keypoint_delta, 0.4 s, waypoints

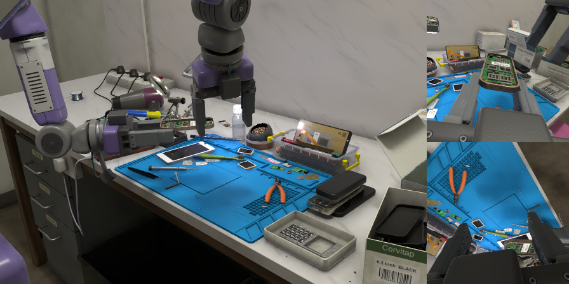R 4 285 798, -2 96 27, -96 6 -27, 78. L -109 326 877, 100 0 4, 4 0 -100, 47. Camera 463, -2 37 93, 100 5 0

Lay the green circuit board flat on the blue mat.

R446489537502490519495481555 L500500500500500510501500490
